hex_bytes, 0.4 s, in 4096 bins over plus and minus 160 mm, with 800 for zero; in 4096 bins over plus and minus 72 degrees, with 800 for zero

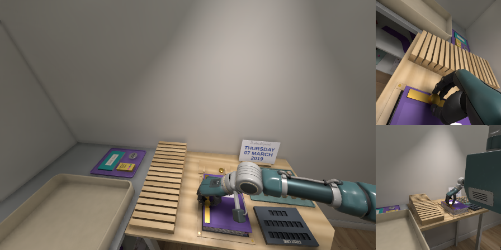R 79 532 249, 1 100 0, -94 1 35, 16, tips 14 31 123, 24 63 125, 5 60 124, -10 41 57, -21 41 52. Base. Camera 607, 0 55 84, 100 0 0

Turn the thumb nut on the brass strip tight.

7FE8048028057F9C2AFF18008008008008008008008008008048167FB7FA8117F0800800800
